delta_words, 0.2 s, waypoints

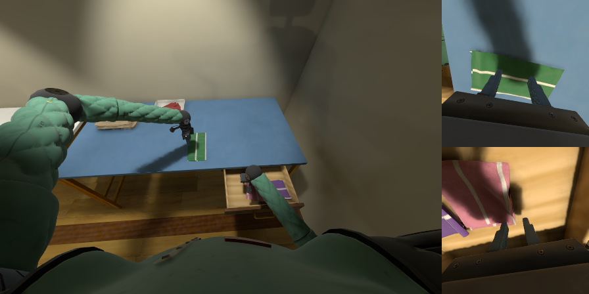R 175 920 420, -1 98 20, -100 -1 -3, 31. L -222 790 669, 0 100 0, -7 0 100, 55. Base. Camera 1669, 0 79 61, 100 0 0

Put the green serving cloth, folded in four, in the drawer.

R left 4 up 42 near 14 ccw 5 tipright 1 open 6 L right 0 tipaway 0 B500500500
